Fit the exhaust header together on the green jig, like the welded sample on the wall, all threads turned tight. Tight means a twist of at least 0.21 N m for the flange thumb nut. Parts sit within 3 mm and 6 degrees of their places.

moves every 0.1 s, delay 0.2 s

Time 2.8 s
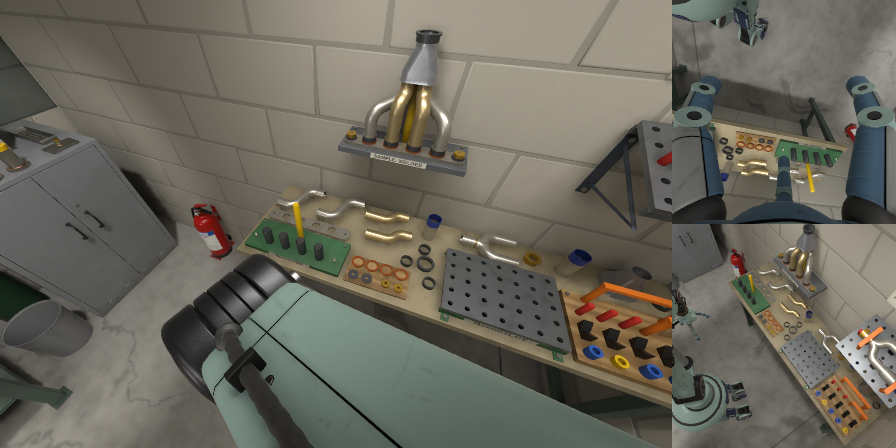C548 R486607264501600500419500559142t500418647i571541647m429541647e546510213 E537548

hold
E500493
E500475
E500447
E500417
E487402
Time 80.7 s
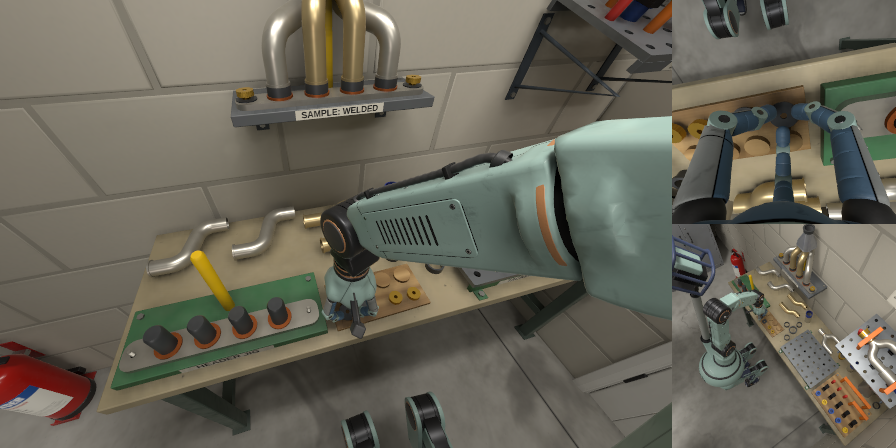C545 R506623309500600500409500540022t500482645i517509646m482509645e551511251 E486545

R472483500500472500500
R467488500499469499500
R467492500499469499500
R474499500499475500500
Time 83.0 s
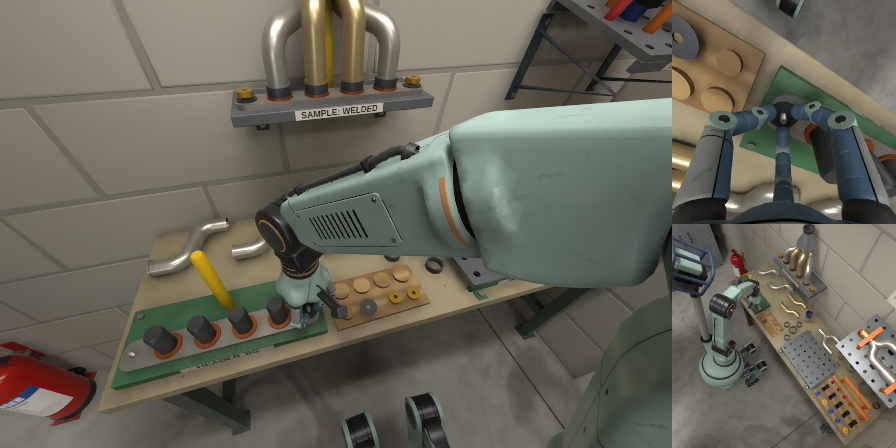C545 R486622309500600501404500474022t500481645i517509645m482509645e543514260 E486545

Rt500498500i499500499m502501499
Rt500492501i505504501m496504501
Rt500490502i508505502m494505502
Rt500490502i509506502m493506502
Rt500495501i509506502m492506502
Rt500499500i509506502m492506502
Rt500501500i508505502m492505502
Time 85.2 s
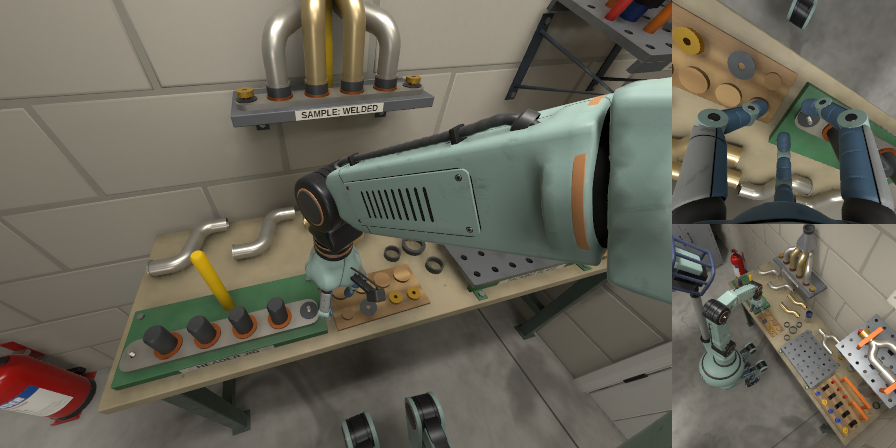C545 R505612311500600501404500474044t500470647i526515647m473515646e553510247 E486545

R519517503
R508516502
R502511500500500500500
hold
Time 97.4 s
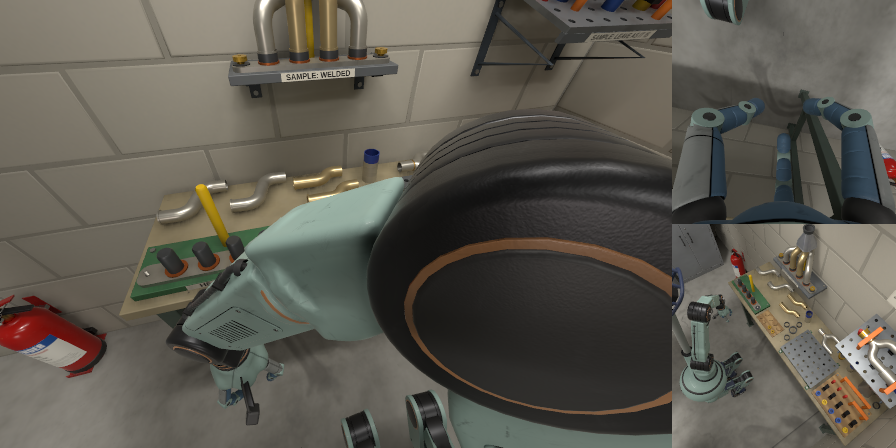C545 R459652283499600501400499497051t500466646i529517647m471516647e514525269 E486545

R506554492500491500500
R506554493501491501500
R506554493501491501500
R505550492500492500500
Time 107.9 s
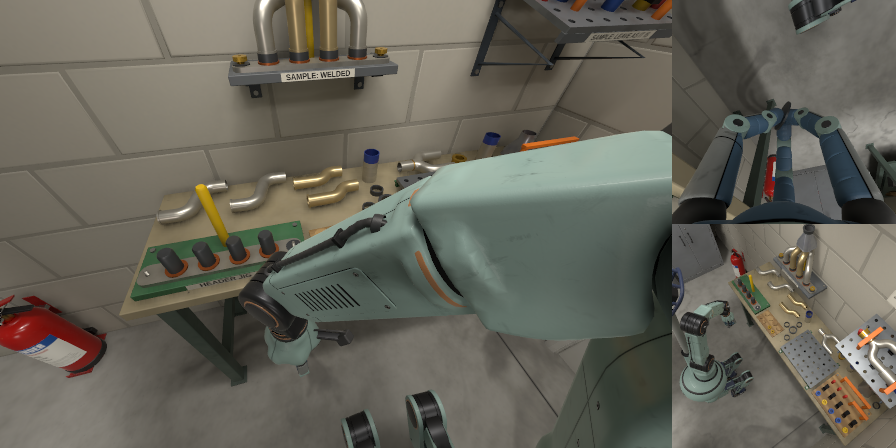C545 R482629292499600500449500414000t500491646i505504645m493504645e544513258 E486545

R503456529500474500500
R502458532501473499500
R501462536501473499500
R500466540501474500500
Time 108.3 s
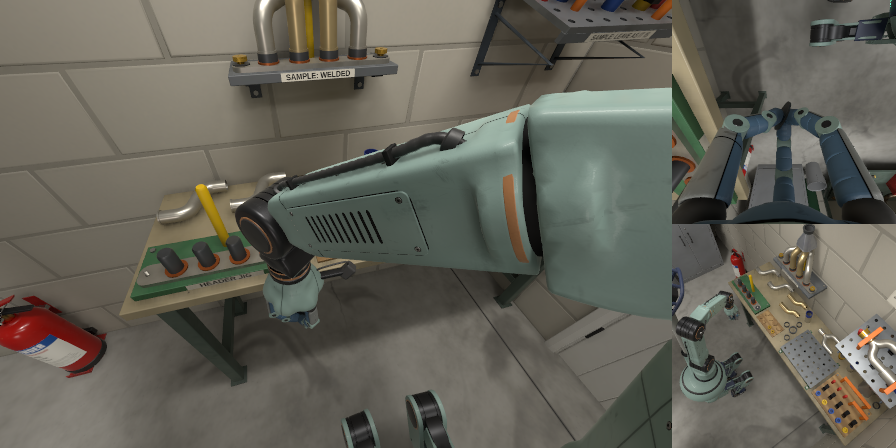C545 R484609304500600499484499401000t500491646i505504645m493504645e547512256 E486545

R498474544500478500500i491488492
R496483543500483500500
R496492534501491500500
R497497522501496500500
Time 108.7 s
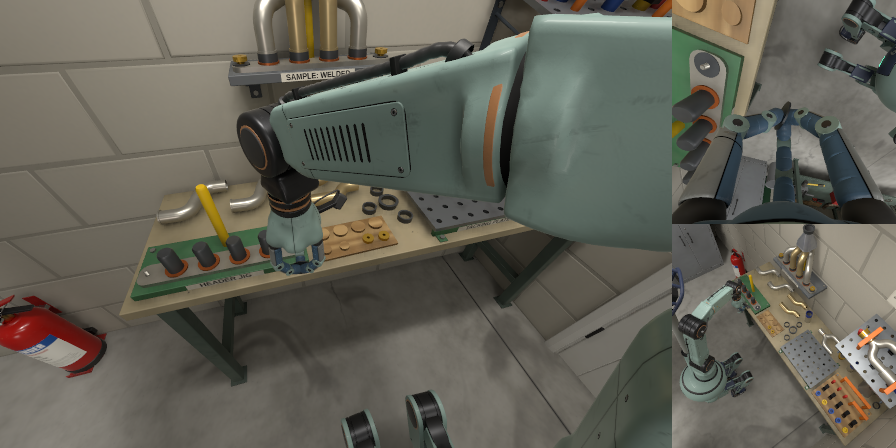C545 R483595322500600499519499402000t500491646i505503645m493504645e541515263 E486545

R499500510
Rt500517490i492487492m508488493
R500500500
hold
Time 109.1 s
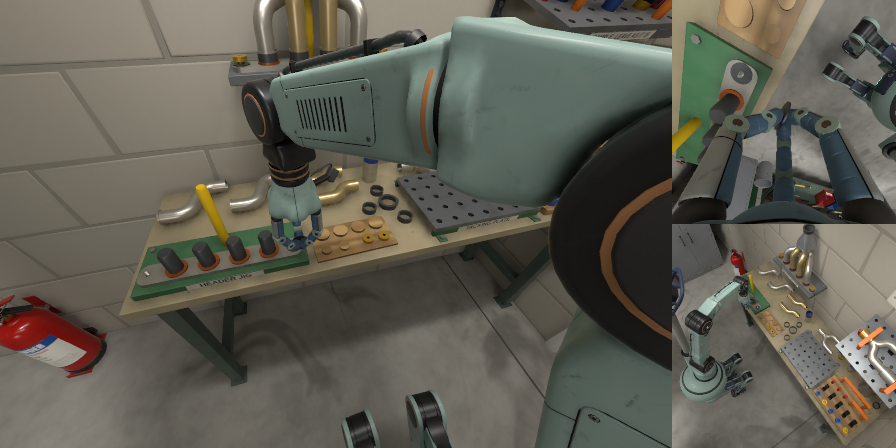C545 R483594330500600500526500403000t500491646i505503645m493504645e539516266 E486545

hold
B502500500
B509501500
B522501500
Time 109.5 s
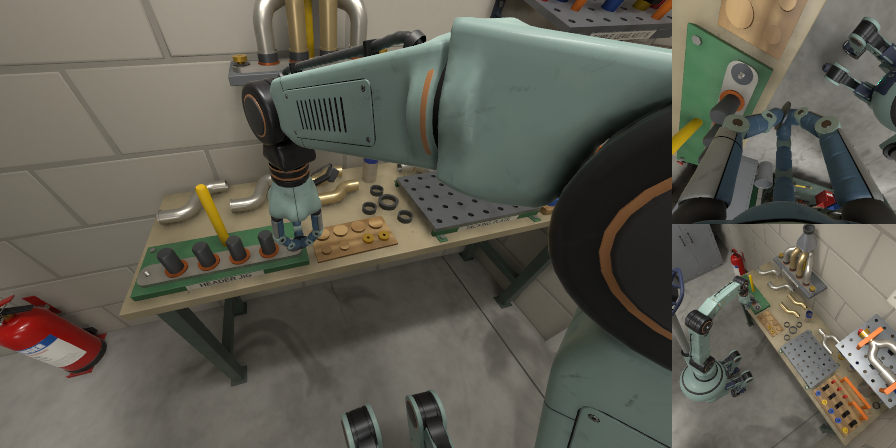C545 R482594330500600500525500403000t500491646i505503645m493504645e539516266 E486545

B537502500
B548503500
B555504501
B557504501
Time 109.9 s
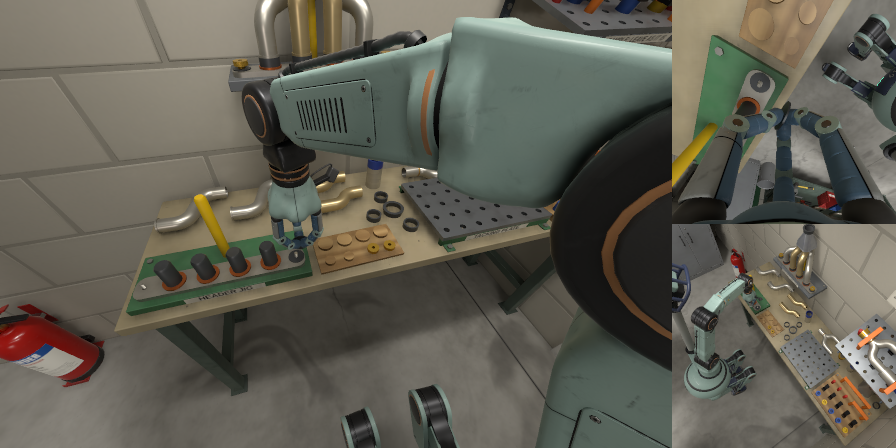C545 R482594330500600500525500403000t500491646i505503645m493504645e539516266 E486545

B553503500
Ri493487493m507488493 B544503500
B532502500
B517501500
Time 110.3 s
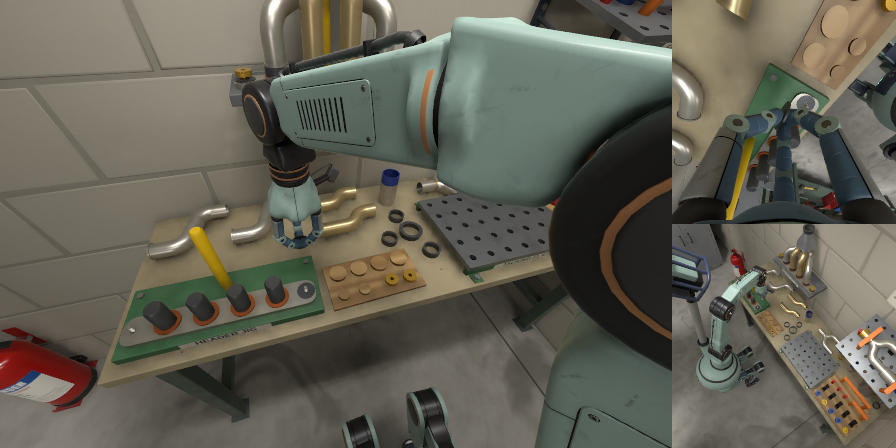C545 R482594330500600500525500403000t500491646i506503645m493504645e539516265 E486545

hold
hold
hold
hold
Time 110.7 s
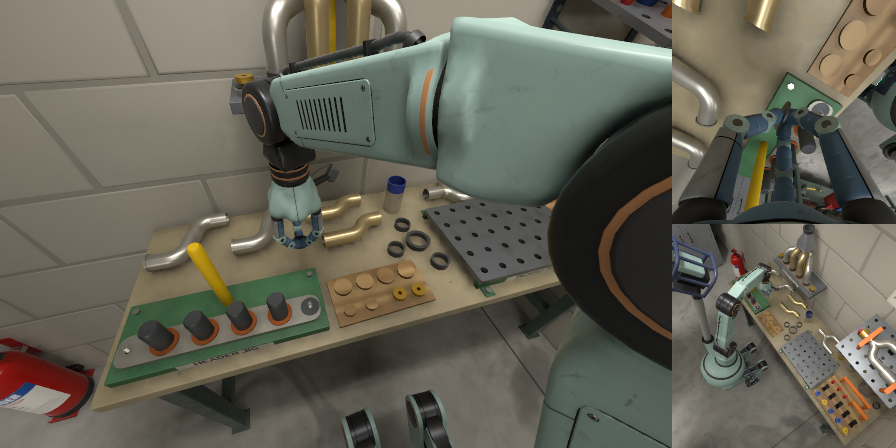C545 R482594330500600500525500403000t500491646i506503645m493504645e539516266 E486545

hold
hold
R499502502502500501500
R497505505505500501500
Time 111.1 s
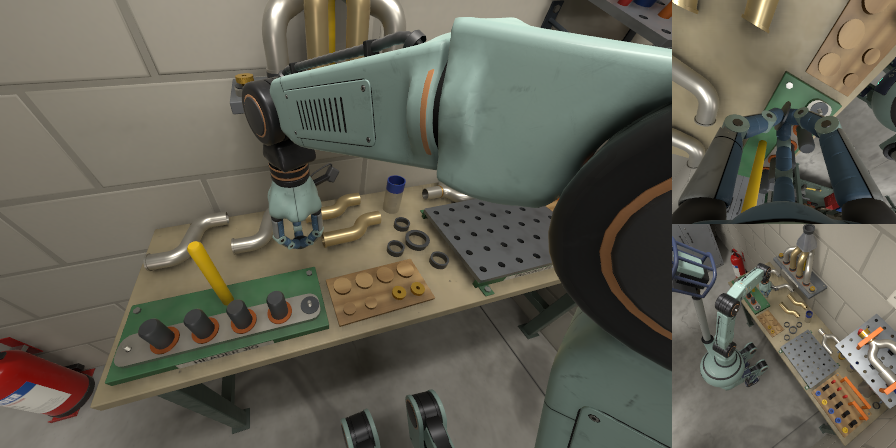C545 R482594330500600500525500403000t500491646i506503645m493504645e539516266 E486545

R495509510510500502500
R493513514514501503500t500518489
R492515516516501503500
R491516517517500504500
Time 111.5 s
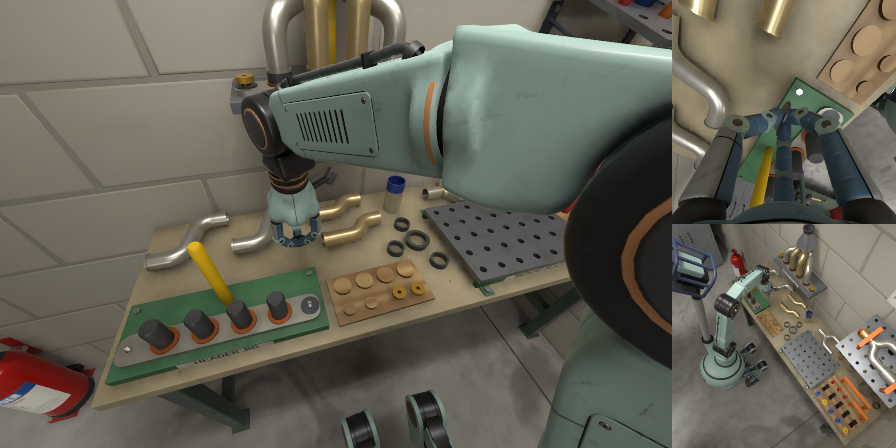C545 R480598335497599514525514404000t500491646i506503645m493504645e540515264 E486545

R492517518517500504500
R492518517517500504500
R493521516516500504500
R494522513513500504500
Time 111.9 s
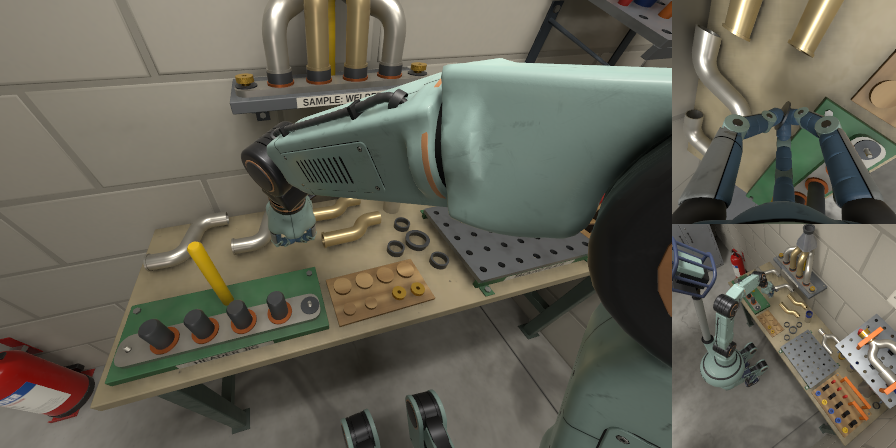C545 R476605343492592537523538411000t500491646i506503645m493504645e540515264 E486545

R497519508508500503500
R499514502
R500507500
hold
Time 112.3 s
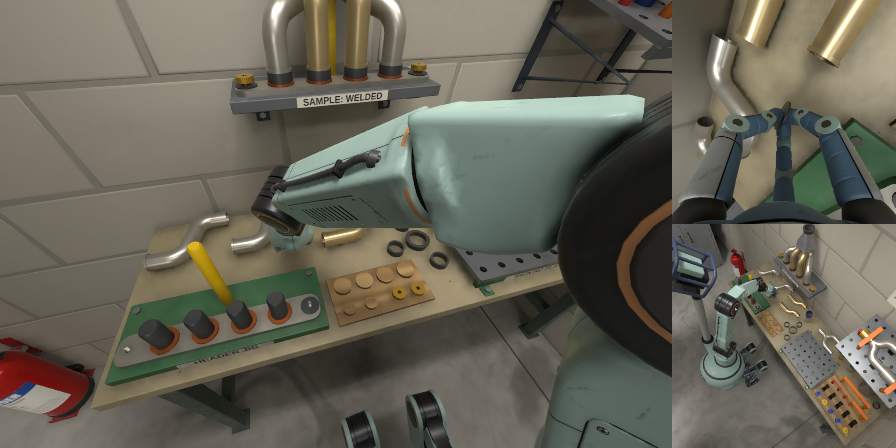C545 R475613347488587549522550416000t500491646i506503645m493504645e538516265 E486545

hold
R500500500
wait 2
R500506499
R500511498
R500512498
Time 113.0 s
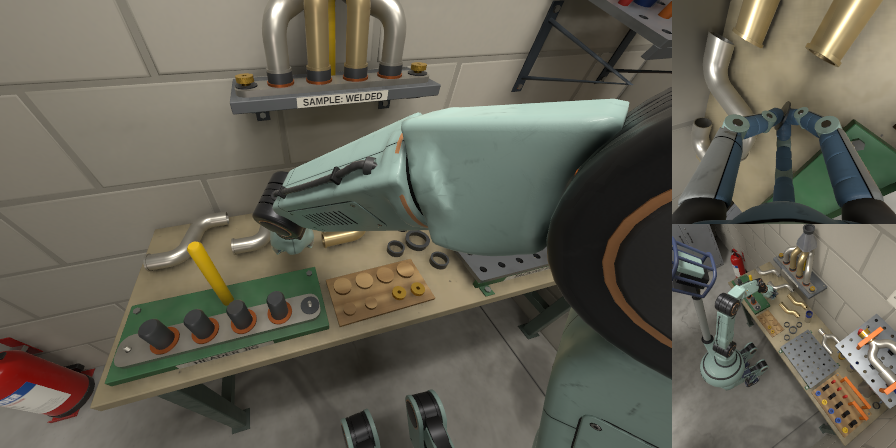C545 R474615347488587549521550416000t500491646i506503645m493504645e537516266 E486545

R500511498
R501510499
R501507500
R500503500
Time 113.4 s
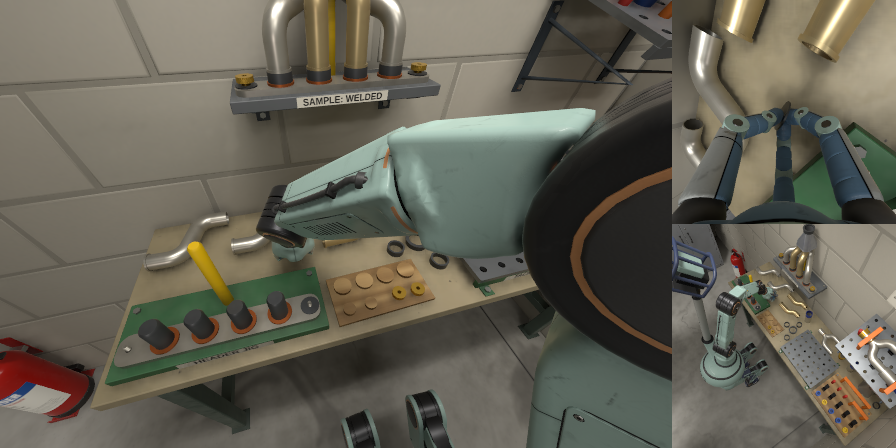C545 R475620346488587549521550416000t500491646i506503645m493504645e536517267 E486545

hold
hold
hold
Rt500510495i496494497m504494497
Rt500501500i499500500m501500500
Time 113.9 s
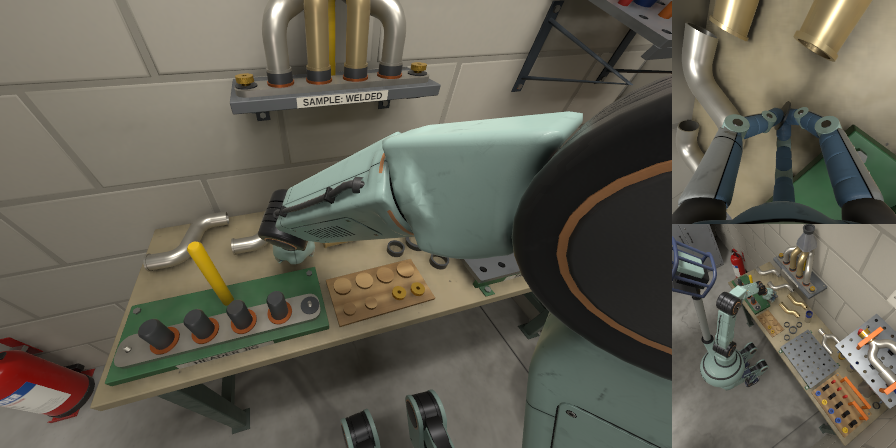C545 R475620346488587549521550416000t500491646i506503645m493504645e536517267 E486545

Rt500498500i502501500m498501500
Rt500496500i504502500m496502500
Rt500490499i511505500m490505500
Rt500476499i523512500m479512501
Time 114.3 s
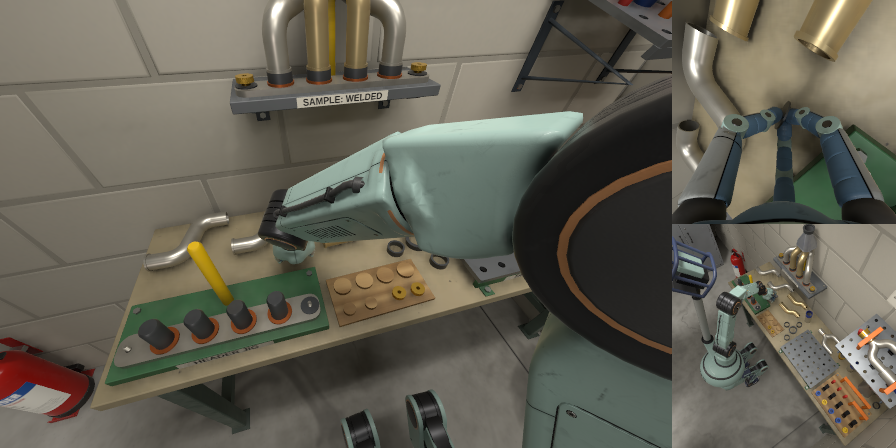C545 R475620346488587549521550416005t500488647i507505646m491505645e536517267 E486545

Rt500476500i523513500m478512501
Ri517510500m484509501
hold
hold
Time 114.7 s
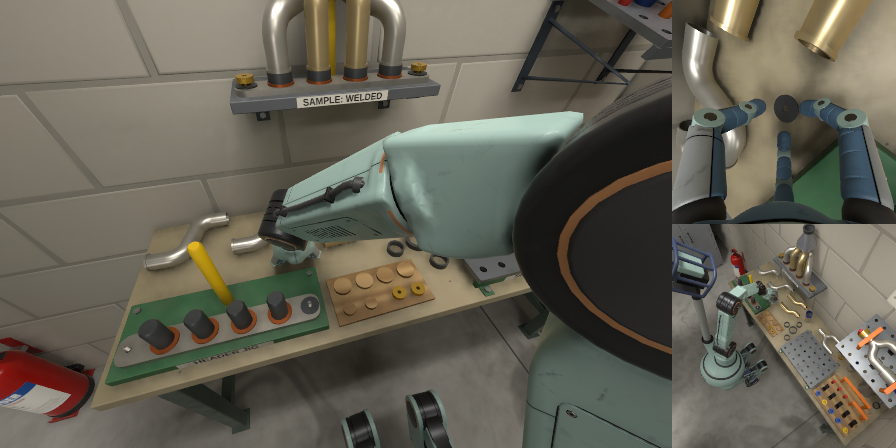C545 R475620346488587549521550416055t500463646i530517646m470517646e536517267 E486545

hold
hold
R500495500
R500489500499502501500
R500484499496512504500
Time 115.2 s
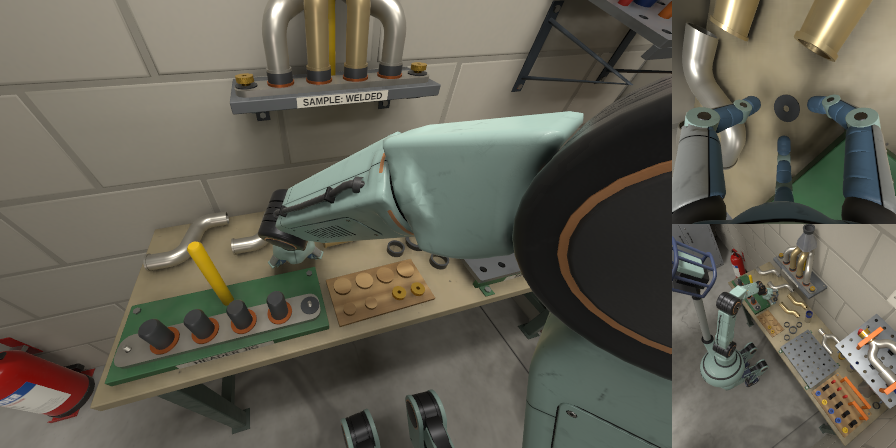C545 R475620346488587549521550416060t500462646i533519646m467519646e536517267 E486545

R500483499493524507500
R500486499491530509500
R500490499491531510500
R500493500491531509500
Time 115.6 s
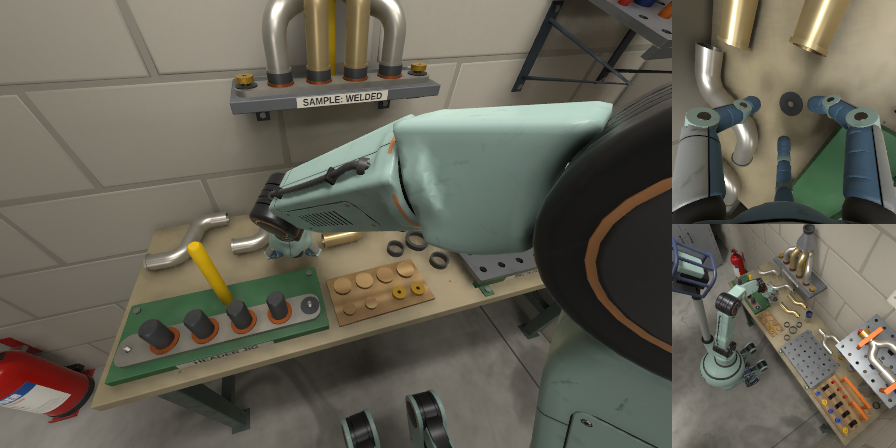C545 R475613346492589545496545411060t500462646i533519646m467519646e536517266 E486545

R500495500491531508500
R500497500491532508500
R501498500491532507500
R501499500491531506500
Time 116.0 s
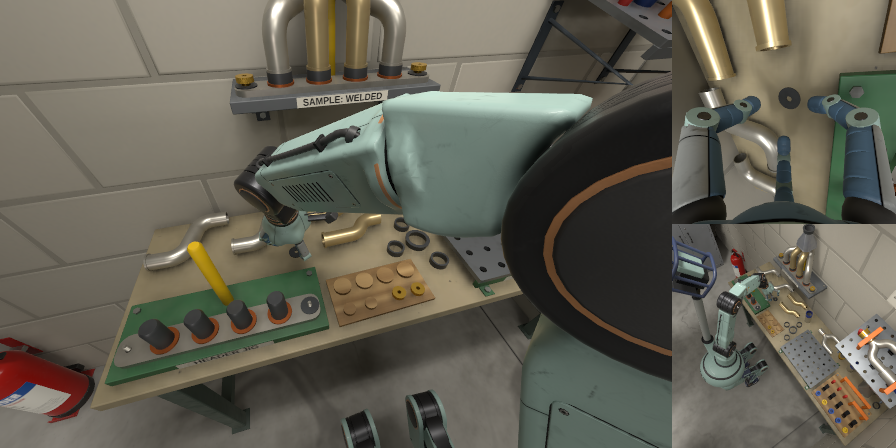C545 R475611345499594534449529419060t500462646i533519646m467519646e534519269 E486545

R501499500491532506500
R501500500492532506500
R501501499492532506500
R501503499492532505500
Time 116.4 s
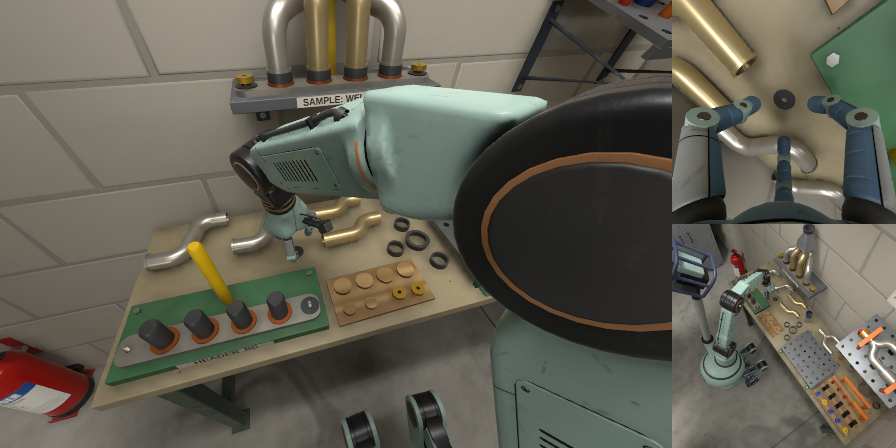C545 R476610345503598521414513451061t500462646i533519646m467519646e531521273 E486545

R501504500492532505500
R501506500492532505500
R501506500493530504500
R501505500495522502500
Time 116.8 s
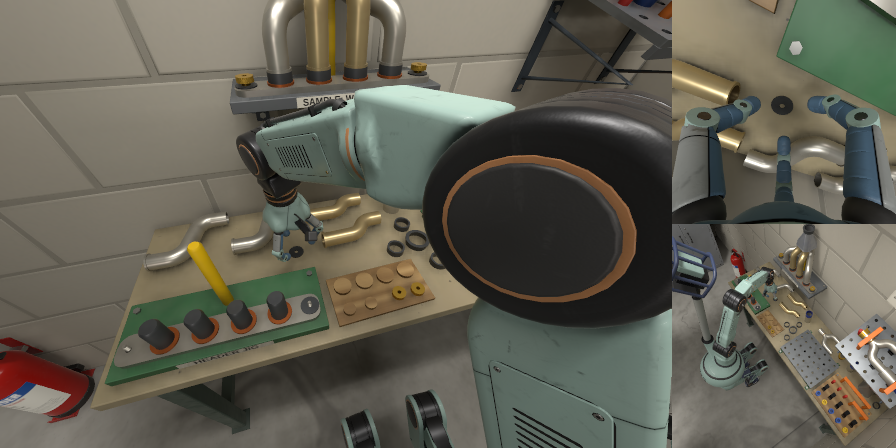C545 R476612344502600507400502497061t500462646i533519646m467519646e529524277 E486545

R501504500497514501500
R500501500498507501500
hold
hold
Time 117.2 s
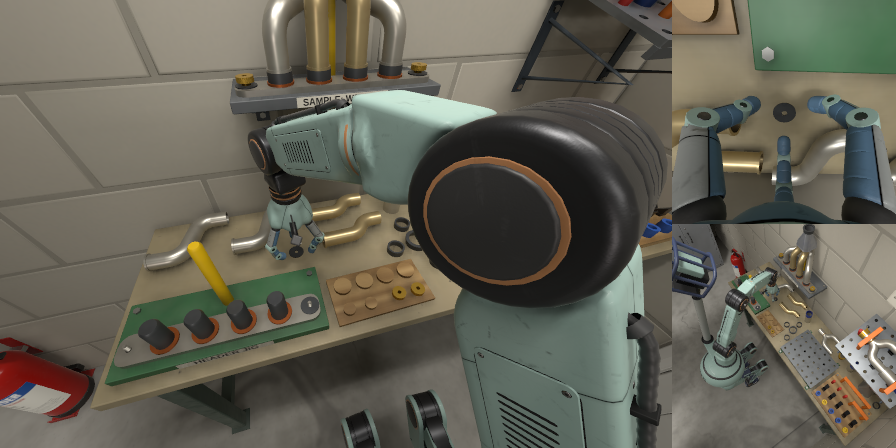C545 R476614344500600500404500527061t500462646i533519646m467519646e528525279 E486545

hold
Rt500498501i502501501m498501501
Rt500487503i511506503m489507503
Rt500474503i524514503m475514503
Rt500467501i532518500m468518500
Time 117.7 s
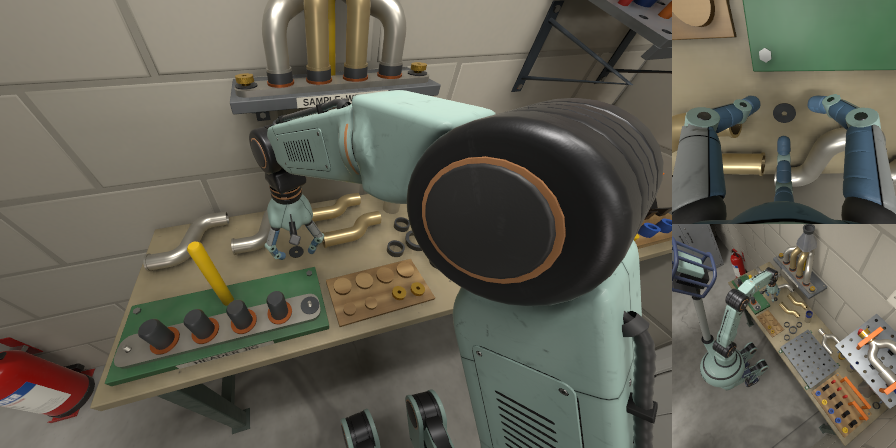C545 R476613344500600500404500527068t500457648i537521647m464521648e528525279 E486545

Rt500473498i527515497m473516497
Rt500483497
Rt500490497i506504498
Rm498501499
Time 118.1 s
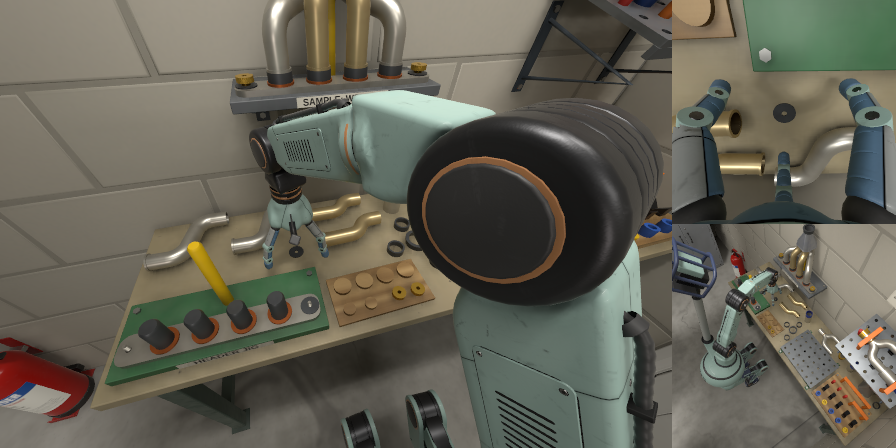C545 R476613344500600500404500527142t500422648i569540647m431540648e528525279 E486545

Rt500498500
hold
Rt500513500i490494500m510494500
hold
Rt500510499i491494499m509495499
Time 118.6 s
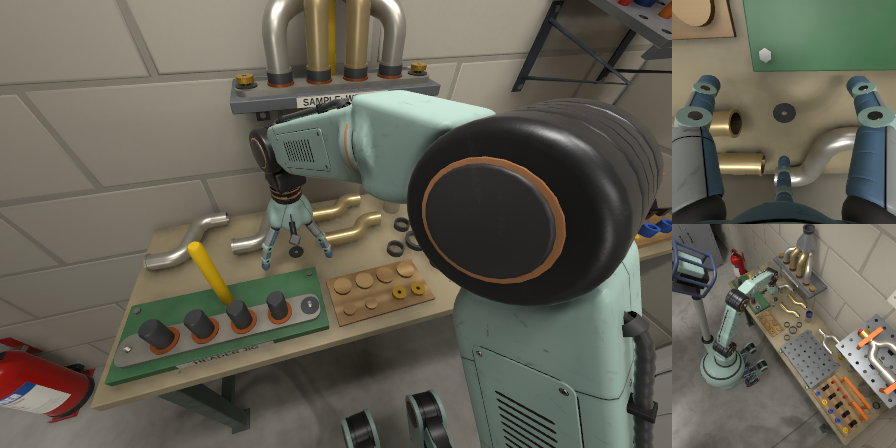C545 R476613344500600500404500527142t500418647i570541647m430541647e528525279 E486545

Rt500507499i491495499m509495499
Rt500506500i490494500m510494500
Rt500506500i489494500m510494500
Rt500506500i489494500m511494500
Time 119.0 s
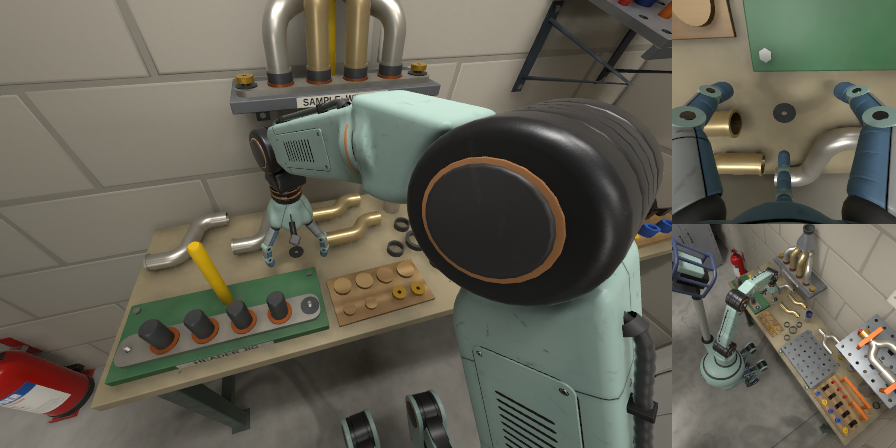C545 R476613344500600500404500527115t500433647i556532646m444533646e528525279 E486545

Rt500507500i489494500m510494500
Rt500508500i489494499m510494500
Rt500508500i489494495m510494495
Rt500509500i490494491m510494492
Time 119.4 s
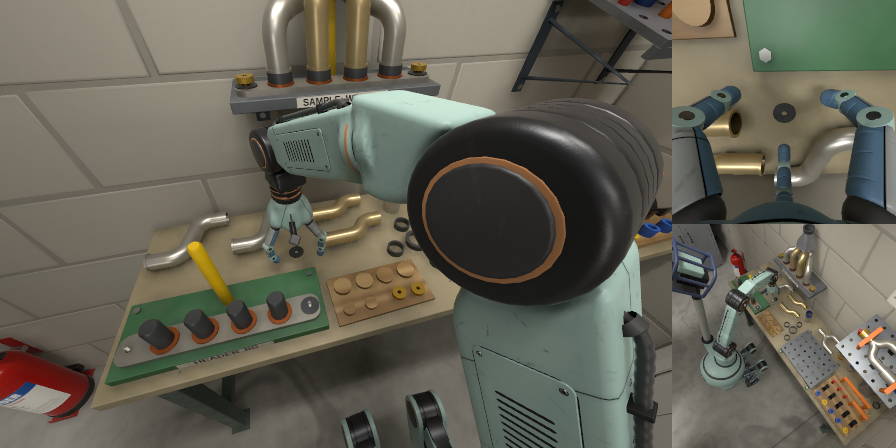C545 R476613344500600500404500527090t500441647i543525646m456525647e528525279 E486545

Rt500509500i492495491m510494488
Rt500511496m504497494
Rt500512492i497498495m503498495
Rt500512489
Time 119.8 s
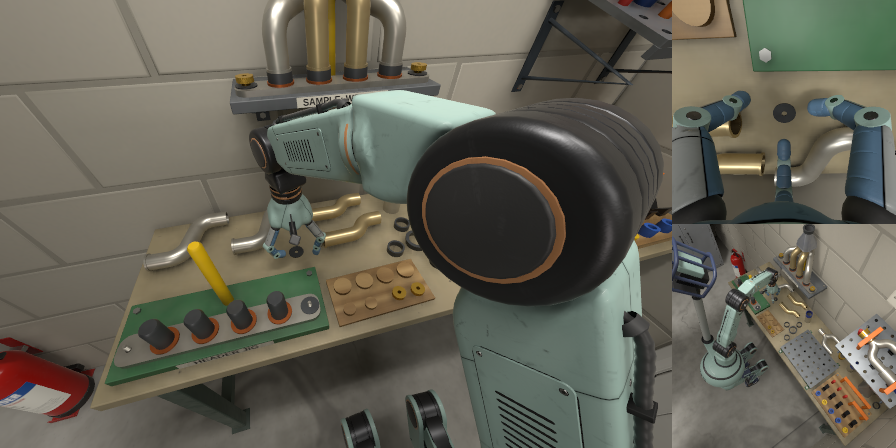C545 R476613344500600500404500527062t500453647i530518637m470517637e528525279 E486545

Rt500509494i496498497m504498497
Rt500510499i488493494m512493494
Rt500499502i501500500m500501500
Rt500499496m497502501
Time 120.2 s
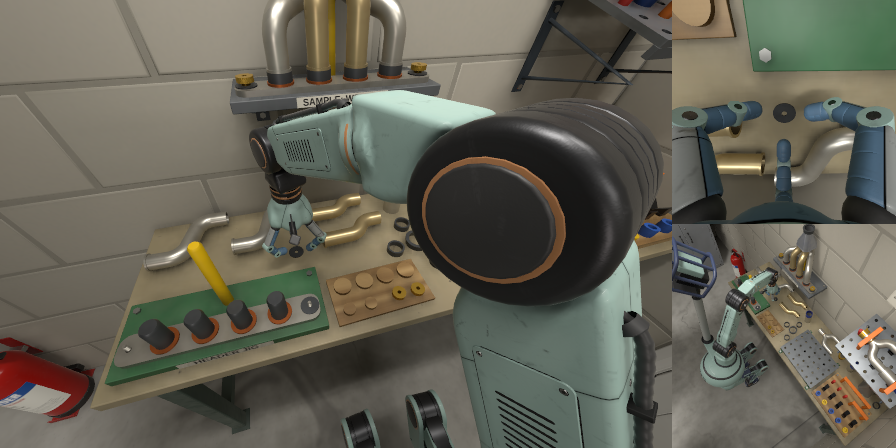C545 R476613344500600500404500527047t500467637i527515633m473515633e528525279 E486545

hold
hold
hold
R500501499501504500500
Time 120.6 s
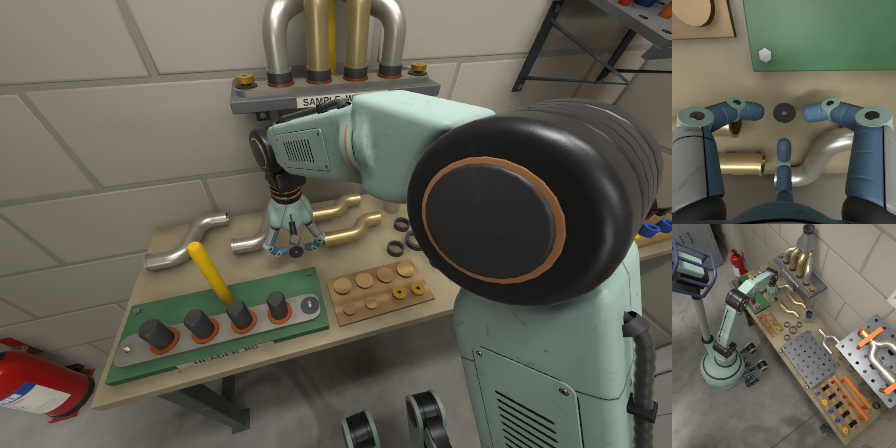C545 R476613344500600500404500527048t500468634i528516633m473516633e528525279 E486545

R500502498502510501500
R501502497502518501500
R501503497503525502500
R499505502502525502500
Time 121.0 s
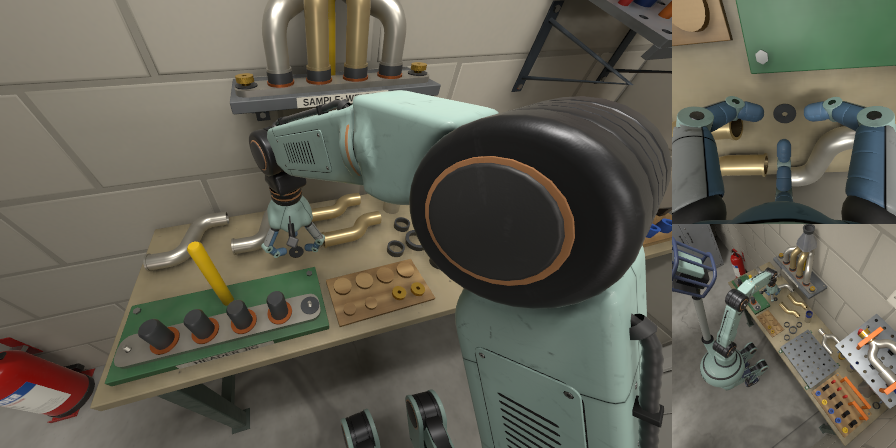C545 R476614343499600502407498537049t500468633i528516633m472516633e529524278 E486545

R497506508500521501500
R495508515497516499500
R495508517496510498500
R497509512497505499500
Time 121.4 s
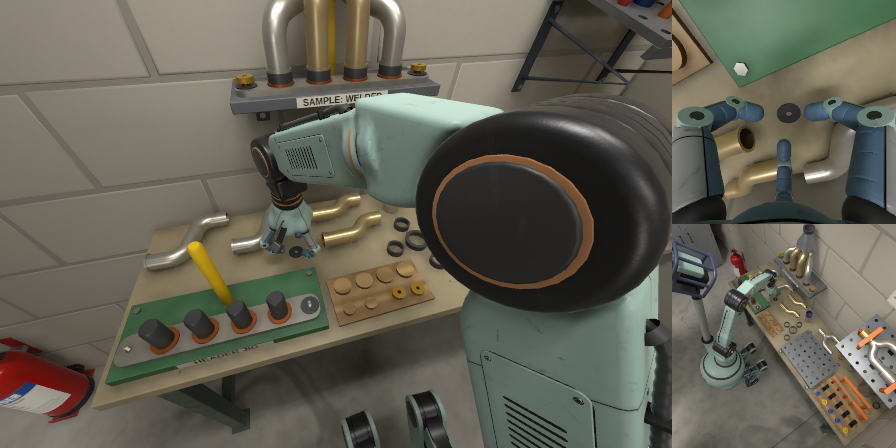C545 R476616345499600504425496566049t500468633i528516633m472516633e527526281 E486545

R499509504
R500506500
hold
hold
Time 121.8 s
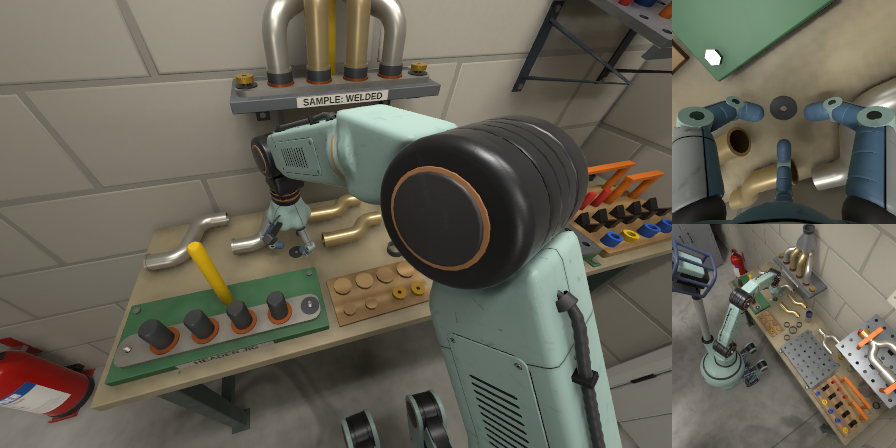C545 R474620349500600500430500571049t500468633i528516633m472516633e525530284 E486545

hold
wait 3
R500507501
R501513501
R501513501
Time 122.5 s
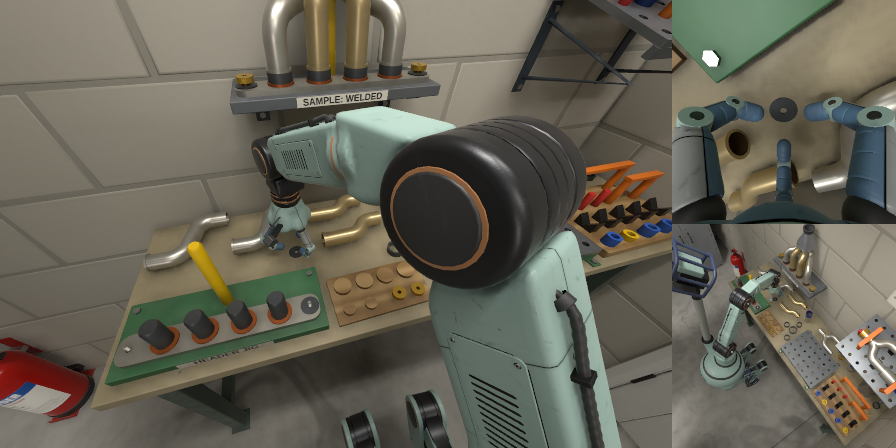C545 R474620349500600500430500571049t500468633i528516633m472516633e525530285 E486545

R500511501
R500509500
R500508500
hold
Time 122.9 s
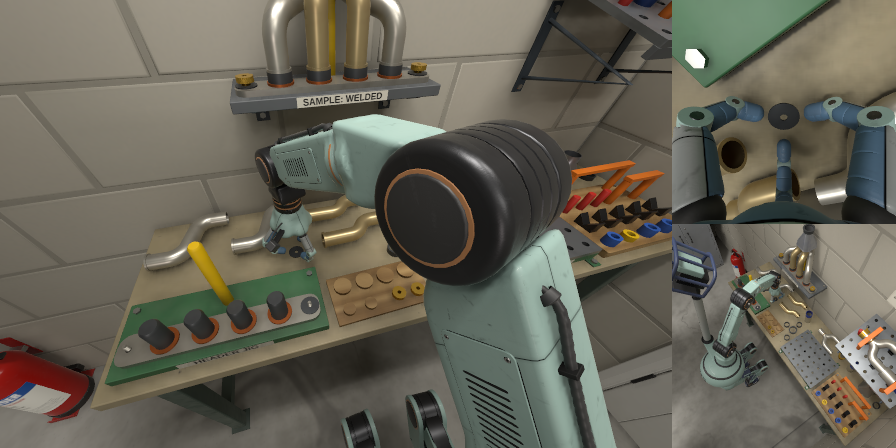C545 R475626350500600500430500571049t500468633i528516633m472516633e524531286 E486545

R500502500
Rt500500501i500501501
Rm499501501
Rt500505500i495498500m504498500
hold
Rm505497500
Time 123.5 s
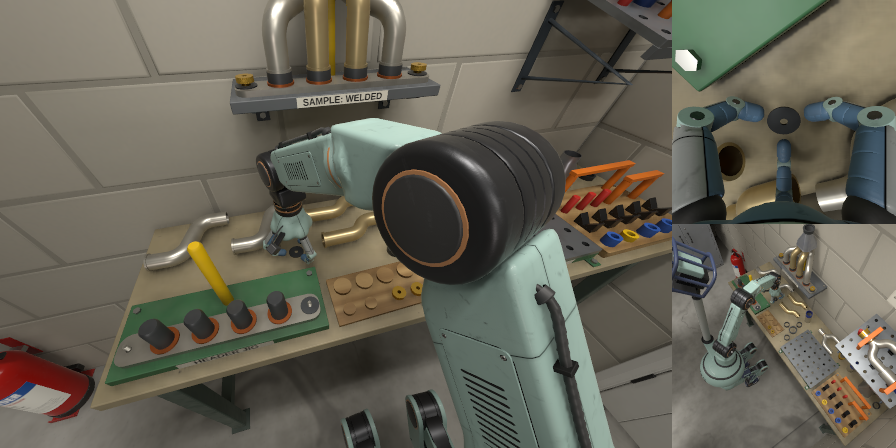C545 R475627350500600500430500571047t500469633i528516633m473516633e524531286 E486545

Rt500507500i495498500m504497500
Ri496498500m504497500
Ri496497500m504498500
Rt500503500i496497500m504498500
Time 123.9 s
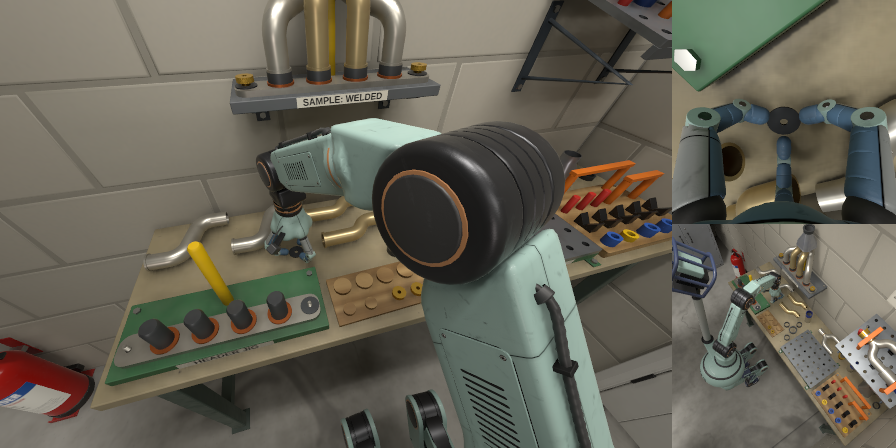C545 R475627350500600500430500571033t500477633i522513632m478512632e524531286 E486545

Rt500498500i499499500m501500500
Rt500500499i496498498m504498498
Rt500502497i494497496m506497496
Ri495497497m505497497
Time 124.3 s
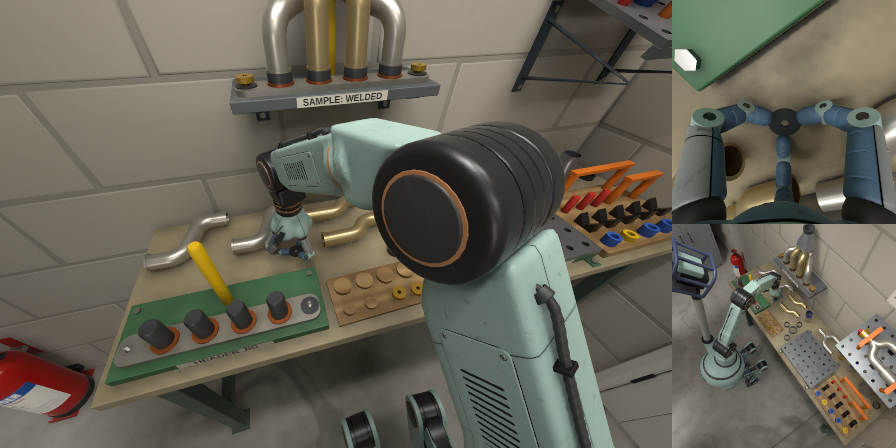C545 R475627350500600500430500571031t500477632i521512633m480511633e524531286 E486545

Rt500503498
hold
Rt500503499
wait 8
R500500500
R500499500
R500496500
R500493500
R500492500
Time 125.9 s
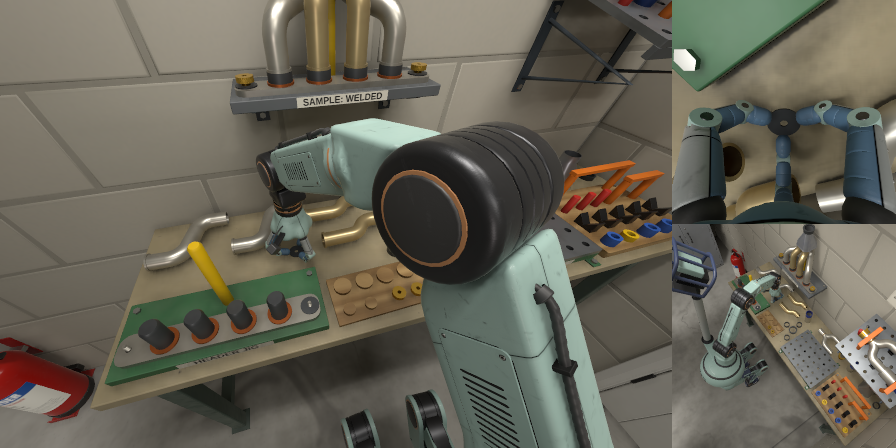C545 R475627350500600500430500571031t500476632i520511632m479511632e524531286 E486545

R500493500
R500493499
R500492499
R500492500
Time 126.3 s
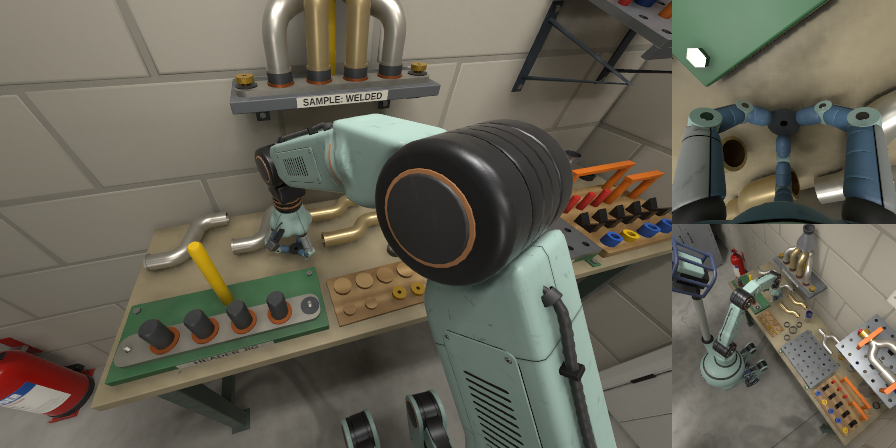C545 R475624350500600500430500571031t500476632i520511632m479511632e525530285 E486545

R500493501
R500495500
R500497500
hold
